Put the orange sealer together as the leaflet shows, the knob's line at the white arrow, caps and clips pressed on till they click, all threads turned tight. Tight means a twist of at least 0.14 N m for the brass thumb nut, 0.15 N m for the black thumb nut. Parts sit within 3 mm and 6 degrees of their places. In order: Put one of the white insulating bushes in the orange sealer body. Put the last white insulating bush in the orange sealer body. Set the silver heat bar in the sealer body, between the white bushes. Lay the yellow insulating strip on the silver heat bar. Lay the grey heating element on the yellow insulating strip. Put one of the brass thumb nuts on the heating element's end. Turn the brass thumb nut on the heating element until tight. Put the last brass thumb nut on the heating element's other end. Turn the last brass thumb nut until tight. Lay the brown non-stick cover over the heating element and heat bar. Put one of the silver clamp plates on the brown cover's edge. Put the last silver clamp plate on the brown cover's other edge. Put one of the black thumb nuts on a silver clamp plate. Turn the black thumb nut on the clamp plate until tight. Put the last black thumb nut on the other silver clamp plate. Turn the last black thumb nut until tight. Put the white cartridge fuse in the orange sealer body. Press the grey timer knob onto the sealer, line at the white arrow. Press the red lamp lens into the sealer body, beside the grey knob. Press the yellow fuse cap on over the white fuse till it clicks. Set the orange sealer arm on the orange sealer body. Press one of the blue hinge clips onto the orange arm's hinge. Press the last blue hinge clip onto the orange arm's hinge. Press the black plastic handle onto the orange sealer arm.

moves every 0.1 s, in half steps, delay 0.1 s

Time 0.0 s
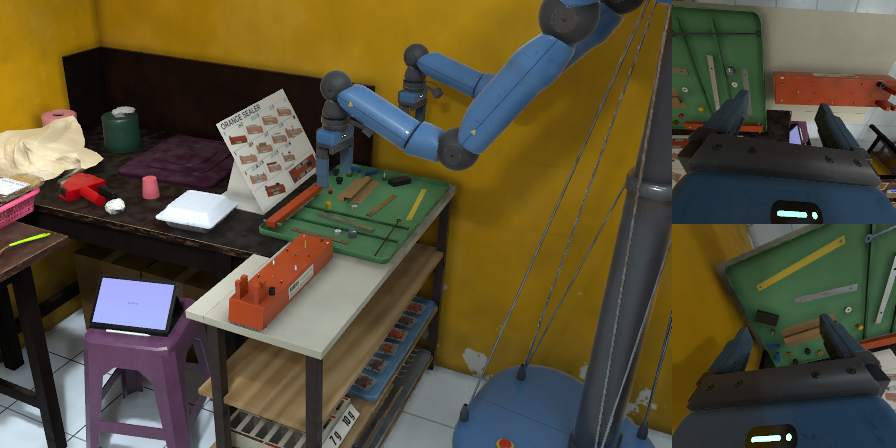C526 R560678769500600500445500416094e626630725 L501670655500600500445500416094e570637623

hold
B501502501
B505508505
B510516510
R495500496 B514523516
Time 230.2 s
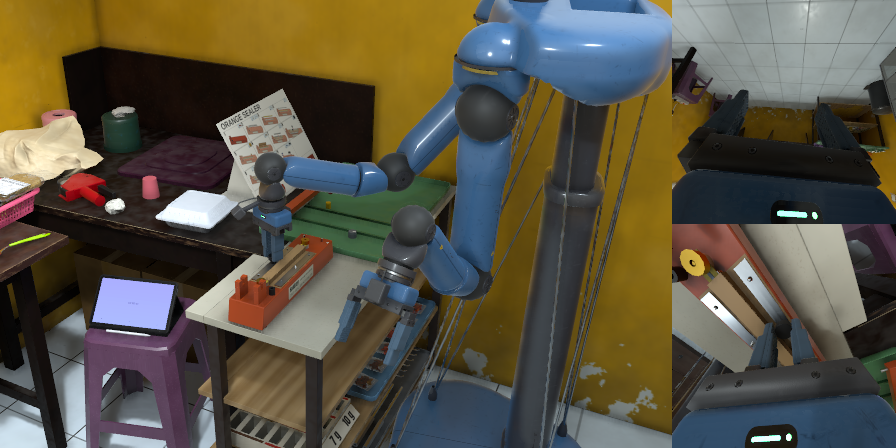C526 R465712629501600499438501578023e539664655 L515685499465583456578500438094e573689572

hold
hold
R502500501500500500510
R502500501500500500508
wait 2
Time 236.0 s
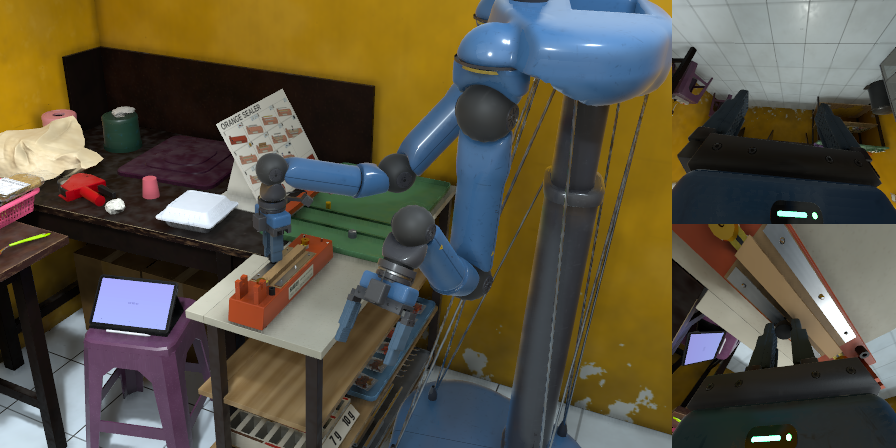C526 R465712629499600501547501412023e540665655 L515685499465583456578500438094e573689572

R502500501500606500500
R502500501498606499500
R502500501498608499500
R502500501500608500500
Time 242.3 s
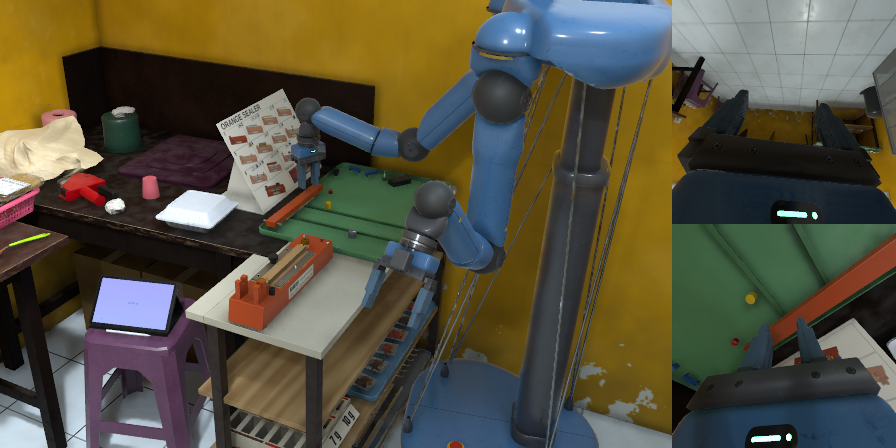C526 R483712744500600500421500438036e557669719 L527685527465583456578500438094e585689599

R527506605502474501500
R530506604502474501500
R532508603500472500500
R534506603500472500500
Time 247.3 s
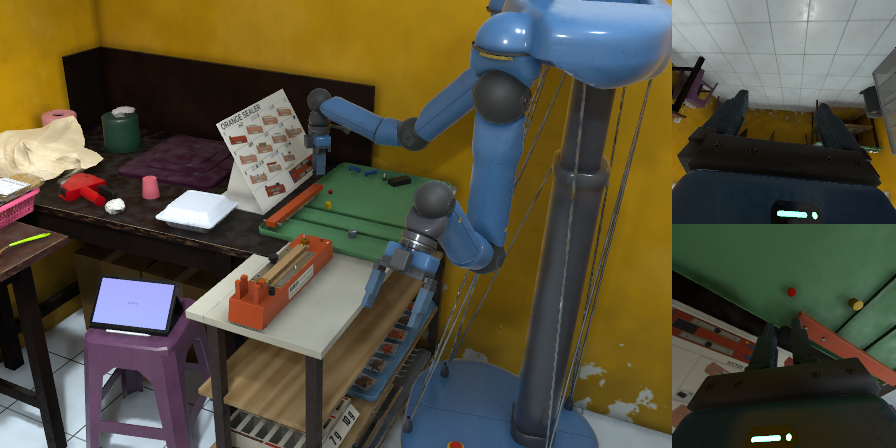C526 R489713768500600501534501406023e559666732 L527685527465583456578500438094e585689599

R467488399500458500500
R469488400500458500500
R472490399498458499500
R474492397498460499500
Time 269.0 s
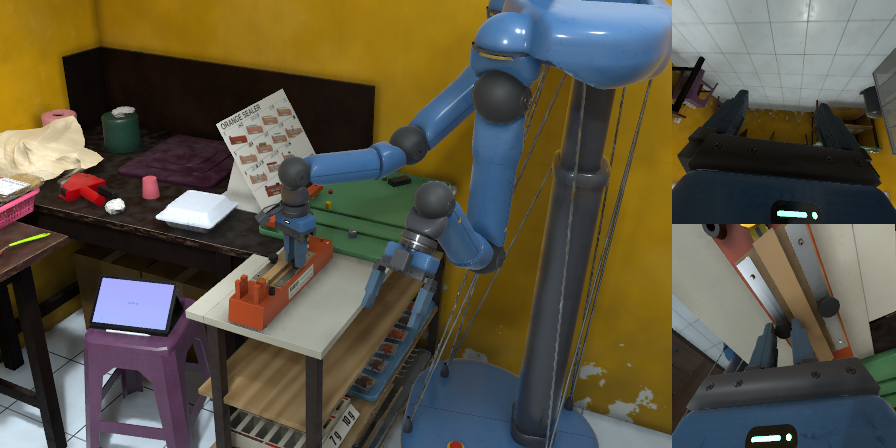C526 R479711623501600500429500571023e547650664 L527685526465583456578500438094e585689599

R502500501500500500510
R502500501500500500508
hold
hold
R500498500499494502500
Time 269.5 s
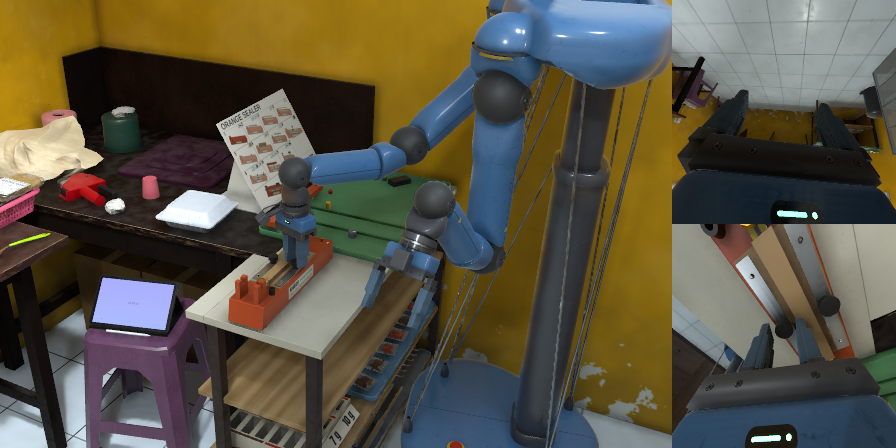C526 R479712623501600500430501571033e547650664 L527685527465583456578500438094e585689599

R498498499500474500500
R500498500500448500500
R500498500500420500500
R500500500500402500500
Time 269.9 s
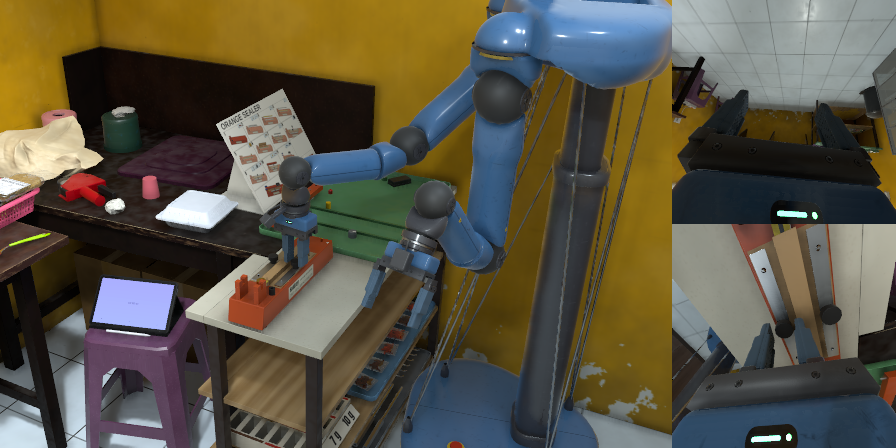C526 R479711623500600500412500548031e547650664 L527685526465583456578500438094e585689599

R500498500500394500500
R500500500500390500500
R500500500500390500500
R500498500500392500500
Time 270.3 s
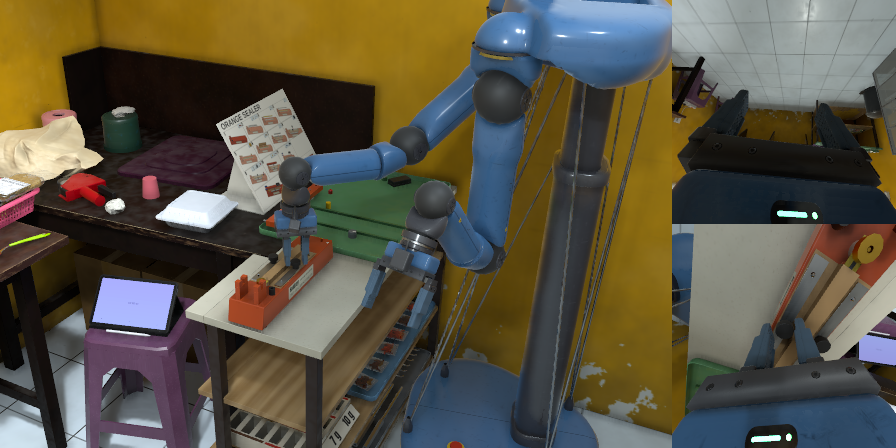C526 R479712623500600500405500468031e547650664 L527685527465583456578500438094e585689599

R500498500500392500500
R500500500500390500500
R500500500500390500500
R499500502500392500500
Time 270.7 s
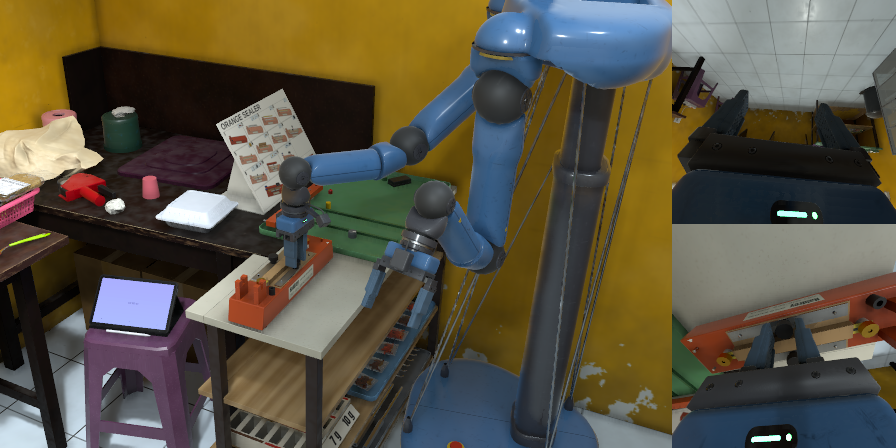C526 R479711623500600500460500408031e547650664 L527685527465583456578500438094e585689599

R499500502500392500500
R502500501500390500500
R502498501500390500500
R500498500500392500500
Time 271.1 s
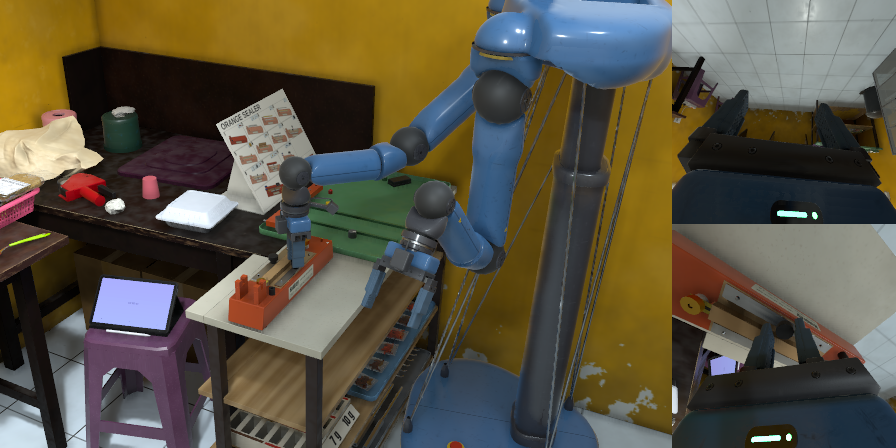C526 R479711623500600500542500409031e547651664 L527685527465583456578500438094e585689599

R500500500502392501500
R500500500502392501500
R500500500500390500500
R500500500500390500500
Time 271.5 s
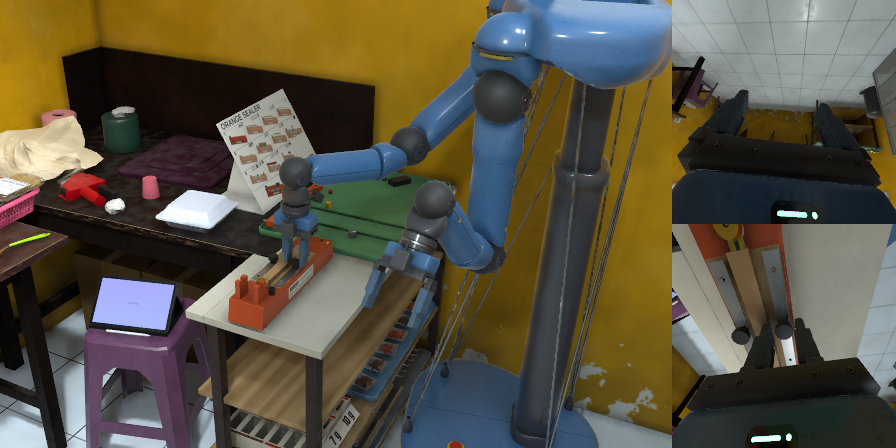C526 R479711623500600500595500470031e548651664 L527685526465583456578500438094e585689599

R500500500500390500500
R500500500500392500500
R500498500500392500500
R502498501500390500500
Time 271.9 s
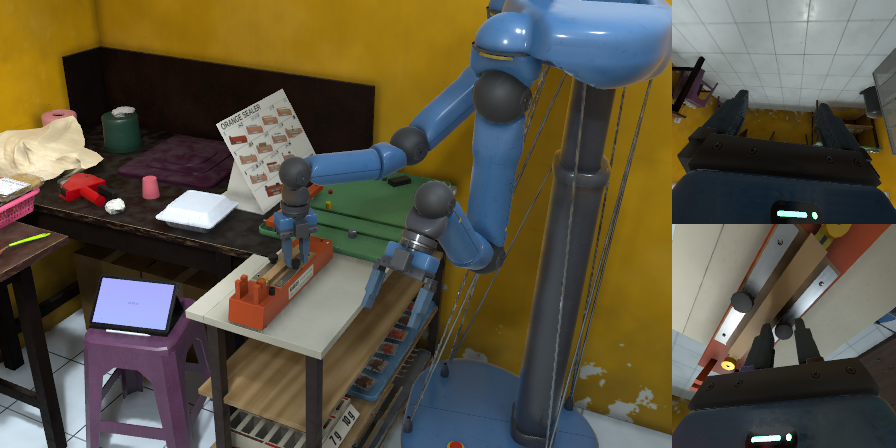C526 R479711623500600500586500551031e547650664 L527685527465583456578500438094e585689599

R502498501500390500500
R500500500500396500500
R500500500500412500500
R500500500500434500469
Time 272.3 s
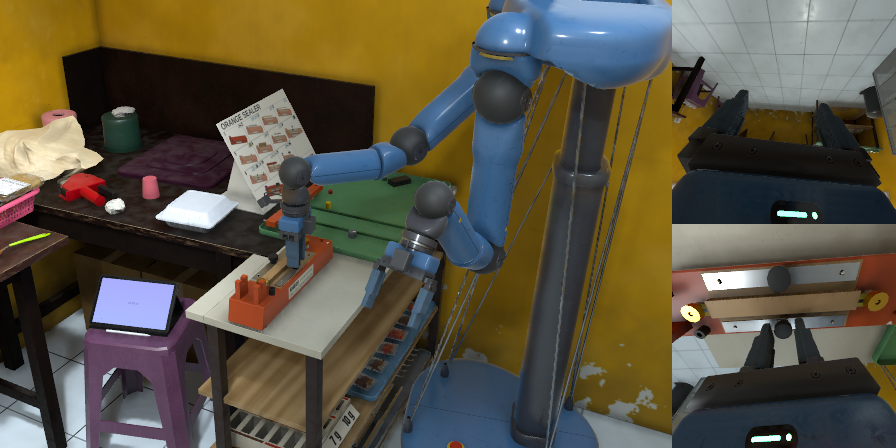C526 R479711623500600500523500597031e547650664 L527685527465583456578500438094e585689599

R500500500500464500500
hold
hold
hold
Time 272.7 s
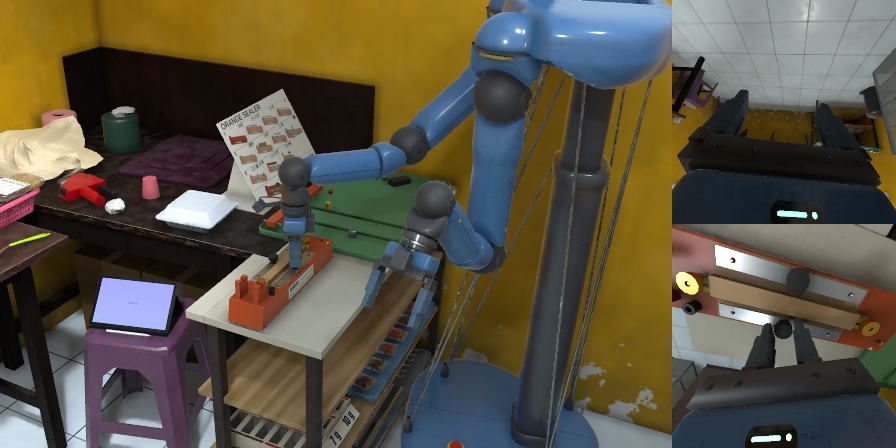C526 R479711623500600500500500600024e547650664 L527685526465583456578500438094e585689599

hold
R500498500500504500500
R500498500500526500500
R500498500500552500500
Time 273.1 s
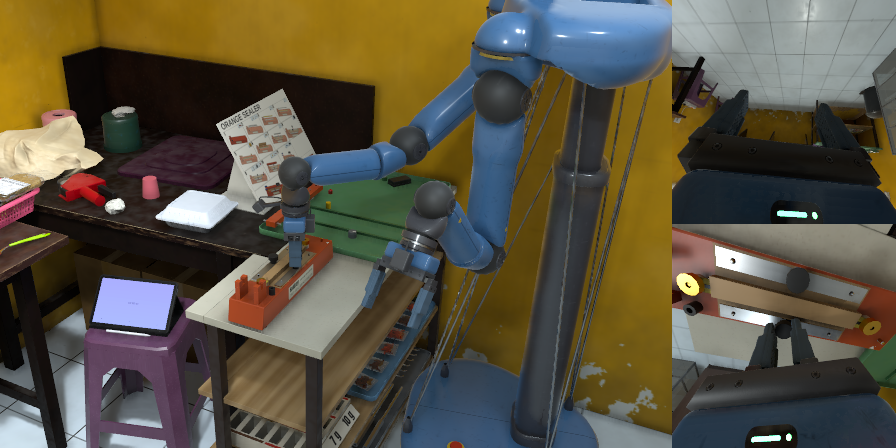C526 R479711623500600500504500600023e547650664 L527685526465583456578500438094e585689599

R499498502500580500500
R499498502500600500500
R499498502500608500500
R499498502502608501500
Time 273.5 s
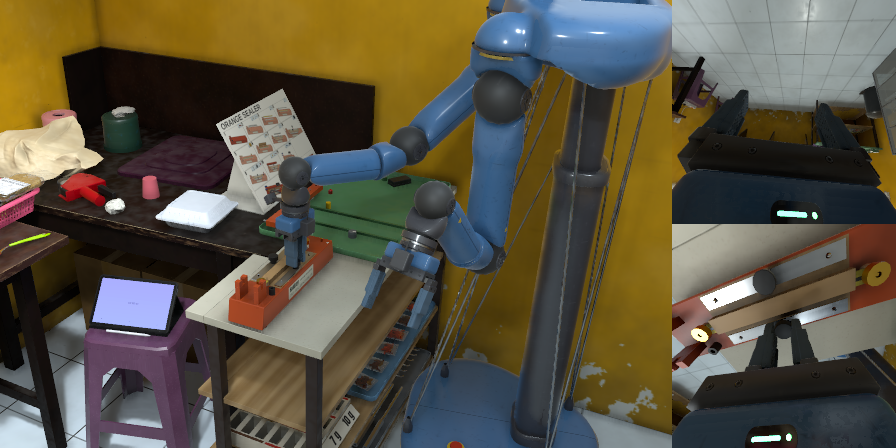C526 R479712623500600499564500577023e547650664 L527685526465583456578500438094e585689599

R501498503502608501500
R501498503500610500500
R501498503500610500500
R501498503500608500500
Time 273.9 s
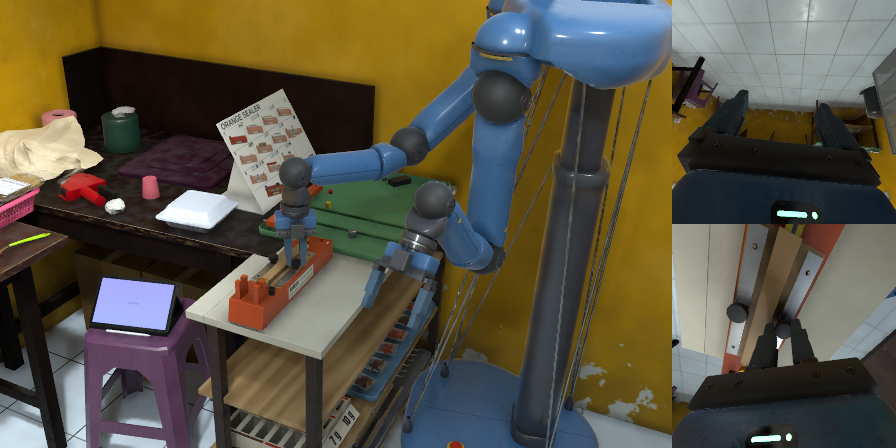C526 R479712622500600500600500504023e548651664 L527685526465583456578500438094e585689599

R501498503500608500500
R501498503500610500500
R501498503500610500500
R501498503501608498500
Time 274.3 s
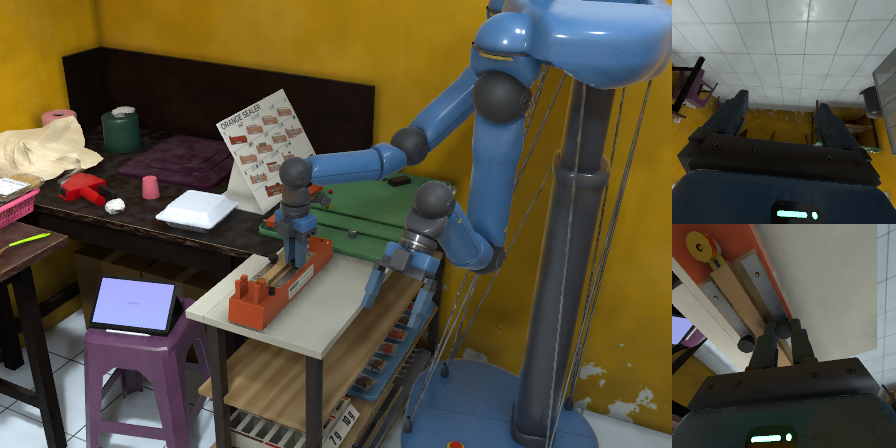C526 R479712623499600500570500428023e548651664 L527685526465583456578500438094e585689599

R501500503501608498500
R501500503500608500500
R501500503500610500500
R501500503500610500500
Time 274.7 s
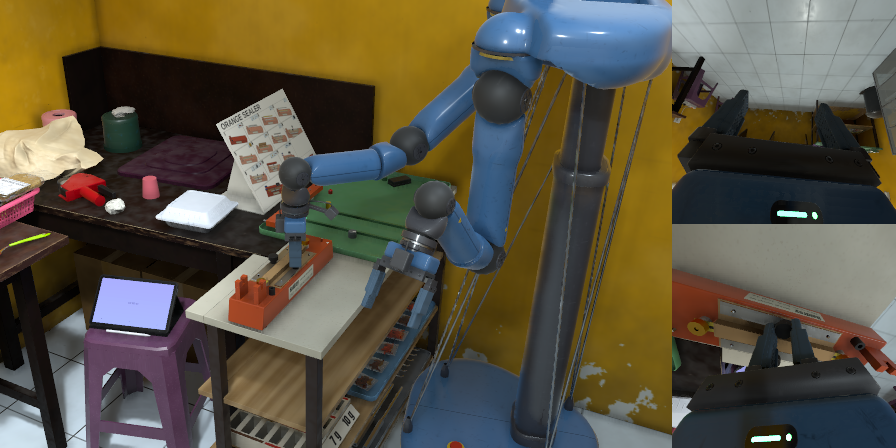C526 R478712623500600500494500400023e547650664 L527685526465583456578500438094e585689599

R502500501500610500500
R502500501500608500500
R502500501500608500500
R502500501500610500500
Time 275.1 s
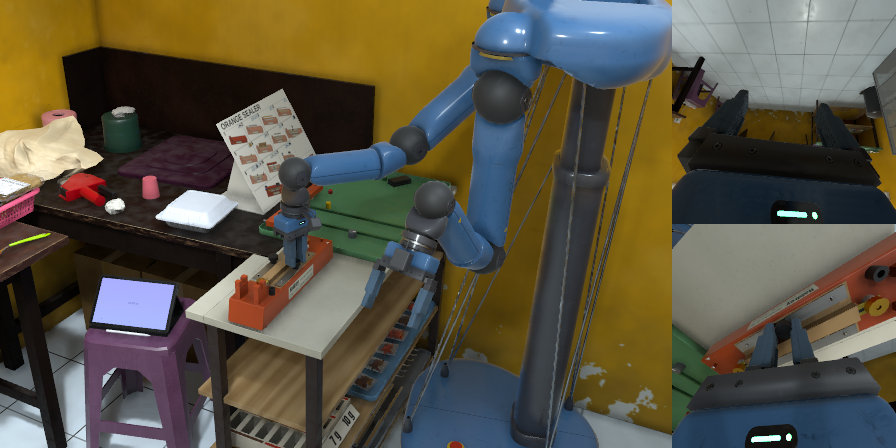C526 R479712623500600501422500438023e547650664 L527685527465583456578500438094e585689599

R502500501500610500500
R502500501500608500500
R502500501500608500500
R502500501500606500500
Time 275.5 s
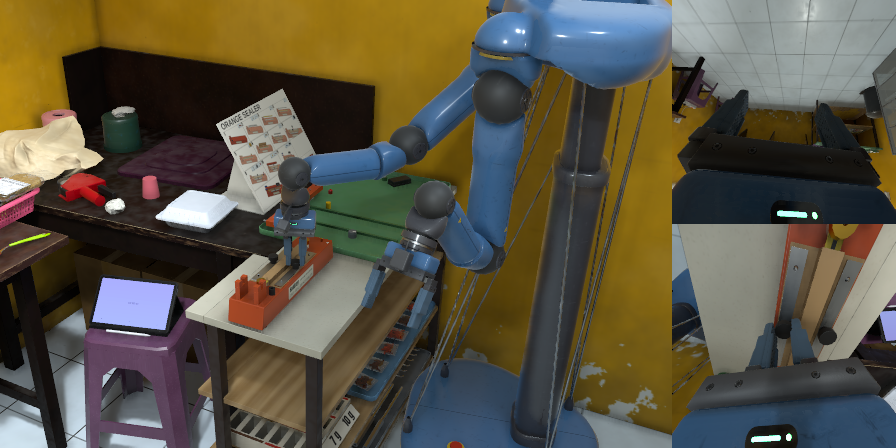C526 R479712623500600500401500517023e547650664 L527685527465583456578500438094e585689599

R502500501500588500500
R502500501500566500500
R502500501500536500500
hold
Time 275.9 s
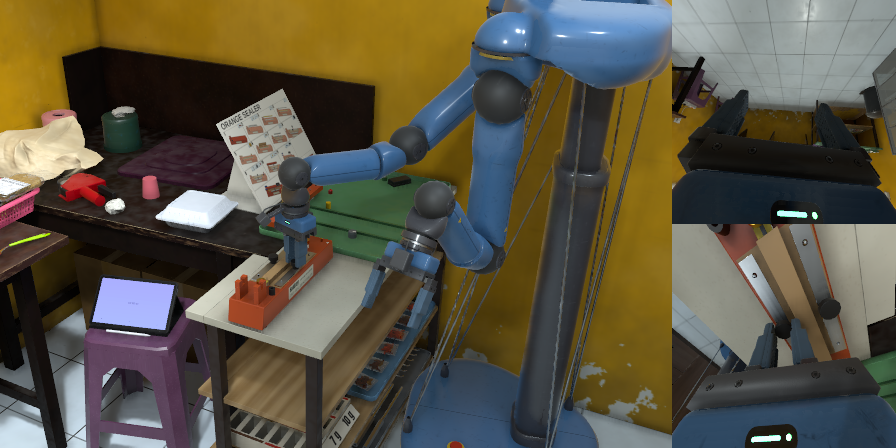C526 R479712623501600500428500569023e547650664 L527685526465583456578500438094e585689599

R500500500500502500500
hold
hold
R502500501500498500510
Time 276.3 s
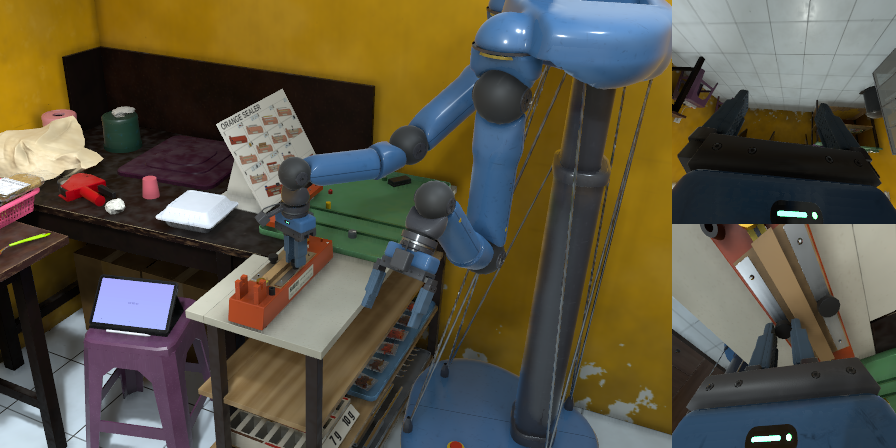C526 R479712623501600500430500571023e547650664 L527685527465583456578500438094e585689599

R502500501500498500508
R502500501500500500500
hold
R500498500500496500500
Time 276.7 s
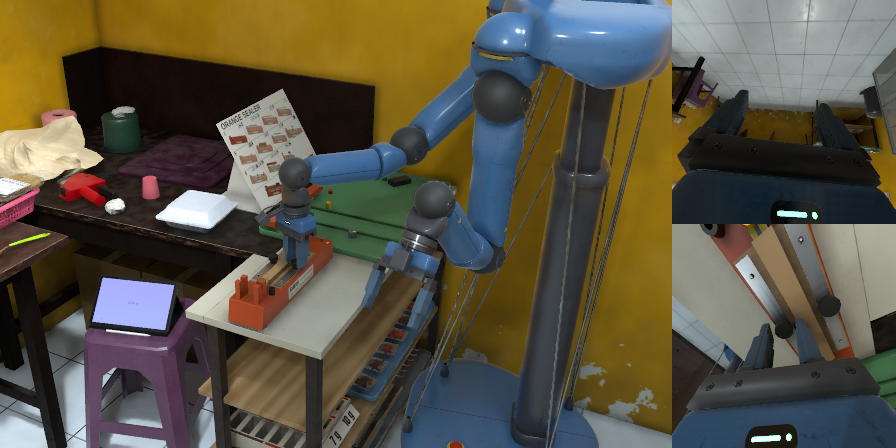C526 R479712623501600500429500571031e547650664 L527685527465583456578500438094e585689599

R498498499500474500500
R498498499500448500500
R500498500500422500500
R502500501500400500500
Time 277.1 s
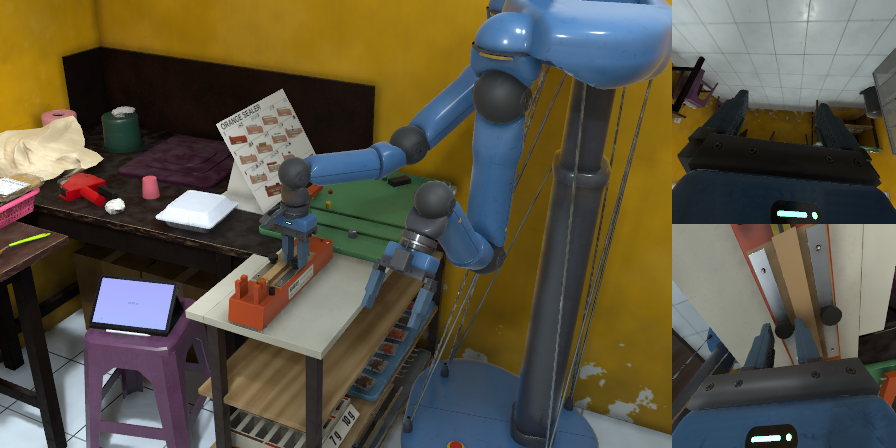C526 R479712623501600500412500548031e547650664 L527685526465583456578500438094e585689599

R500500500500392500500
R500498500500392500500
R500498500500392500500
R500500500500390500500
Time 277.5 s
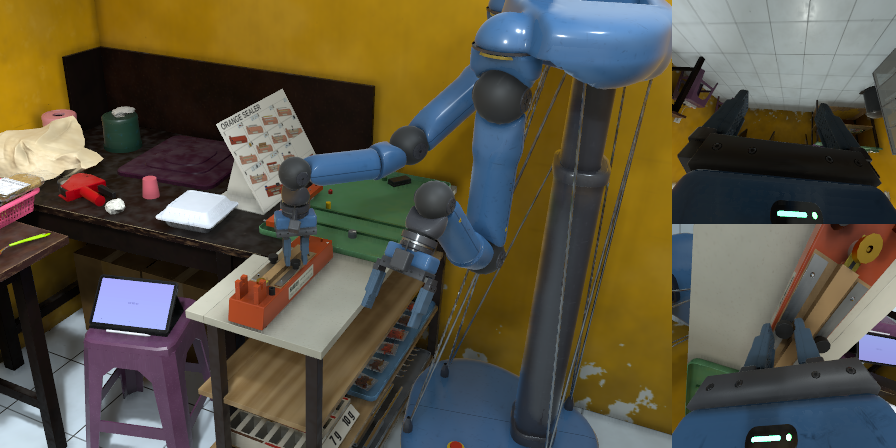C526 R479712623500600500405500469031e547650664 L527685527465583456578500438094e585689599

R500500500500390500500
R499500502500392500500
R499500502500392500500
R500498500500392500500
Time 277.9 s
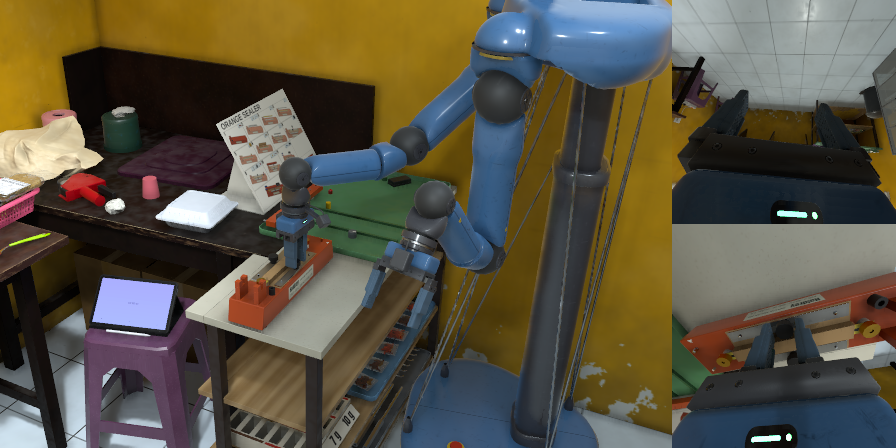C526 R479712623500600500460500408031e547650664 L527685527465583456578500438094e585689599

R500498500500390500500
R502500501500390500500
R502500501500392500500
R500500500500392500500
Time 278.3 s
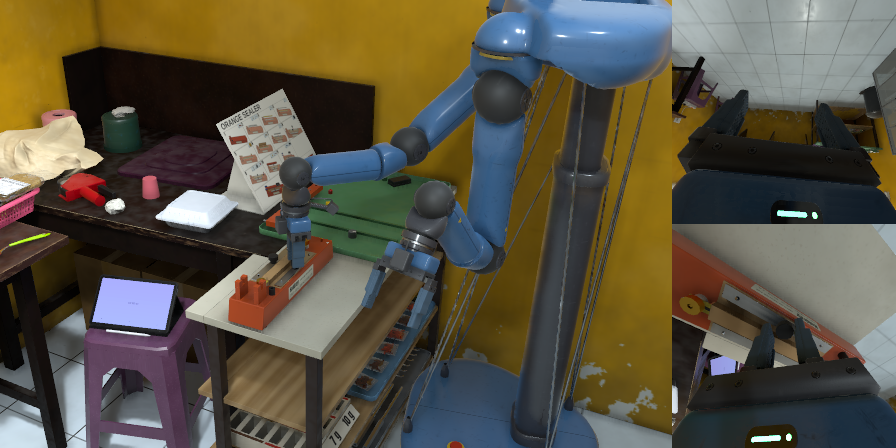C526 R479712623500600500541500409031e548651664 L527685526465583456578500438094e585689599

R500500500502390501500
R500500500502390501500
R500500500500392500500
R500498500500392500500
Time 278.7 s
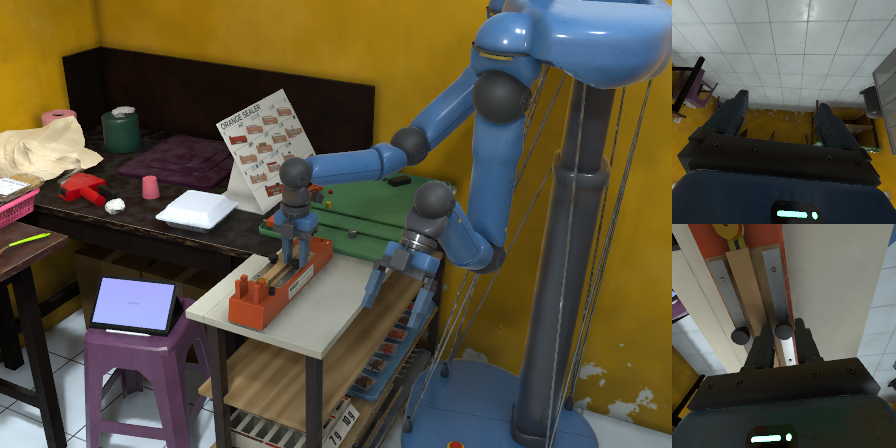C526 R479712623500600500595500470031e548651664 L527685527465583456578500438094e585689599

R500498500500390500500
R502500501500390500500
R500500500500392500500
R500500500502392501500
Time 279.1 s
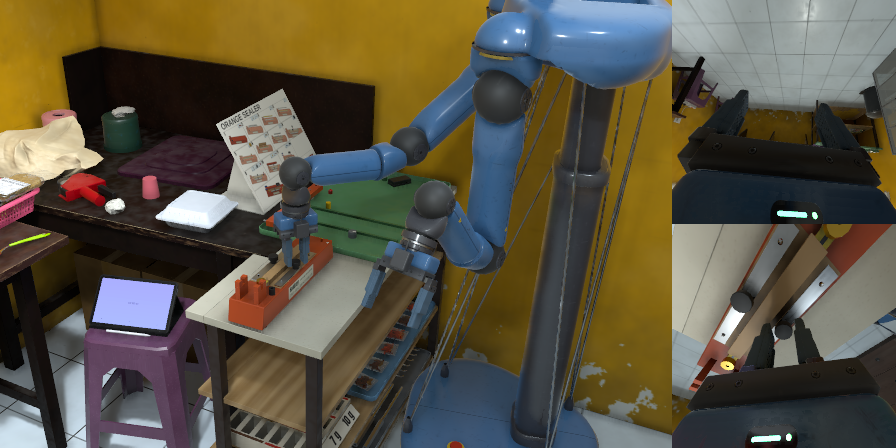C526 R479712623500600499586500551031e548651664 L527685527465583456578500438094e585689599

R500498500500390500500
R501498498500394500500
R500500500500412500500
R502500501500436500469
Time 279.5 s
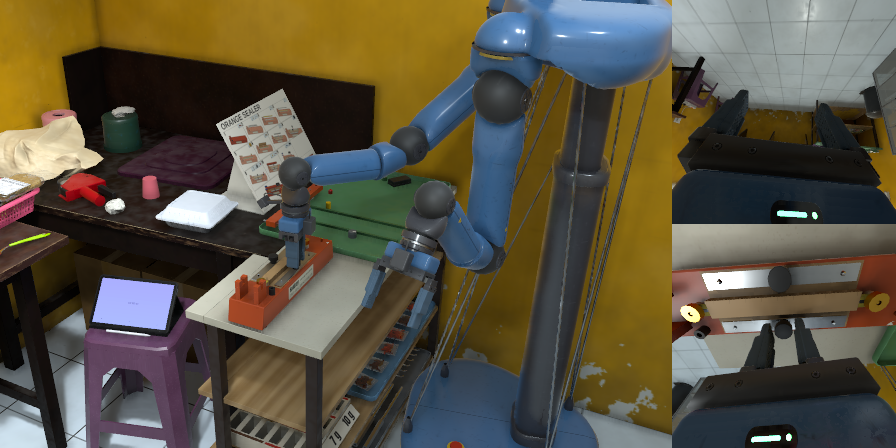C526 R479712623500600500522500597031e547650664 L527685527465583456578500438094e585689599

R500498500500466500500
R500500500500488500500
hold
hold
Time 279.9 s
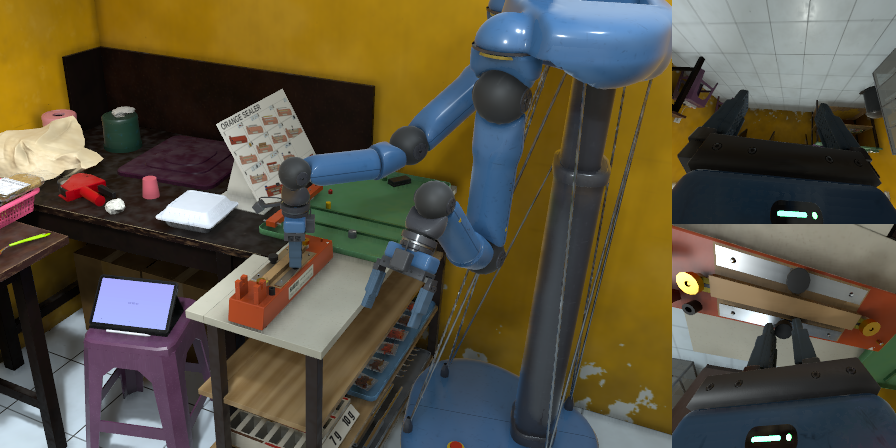C526 R479712623500600500500500600024e547650664 L527685526465583456578500438094e585689599

hold
R499500502500506500500
R499500502500528500500
R500500500500554500500
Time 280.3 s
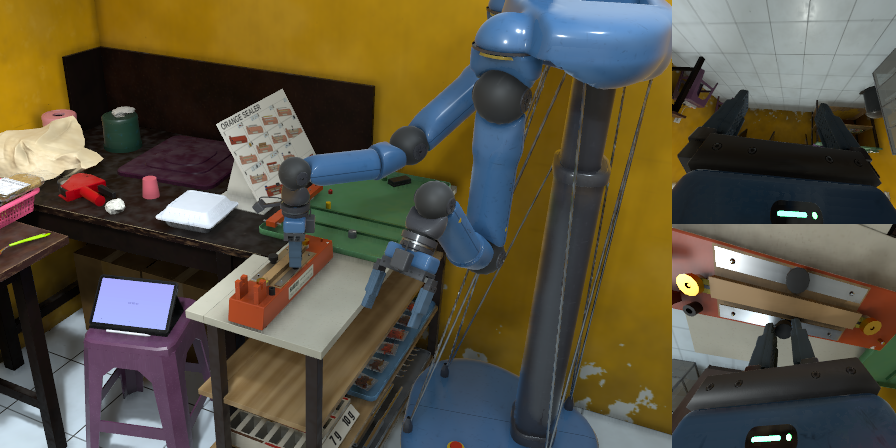C526 R479712623500600500504500600023e547650664 L527685526465583456578500438094e585689599

R500500500500582500500
R499500502500602500500
R499500502500612500500
R501500503500614500500
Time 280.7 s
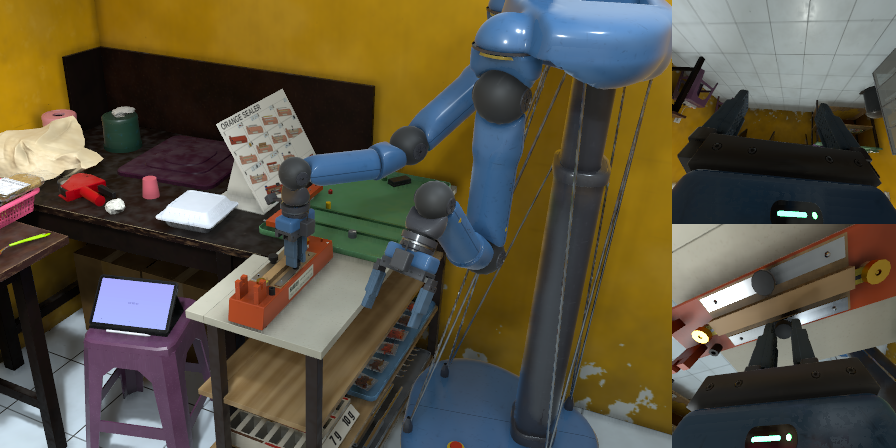C526 R479712623500600500565500576023e547650664 L527685526465583456578500438094e585689599

R501500503500614500500
R501500503500614500500
R501500503500614500500
R501500503500614500500
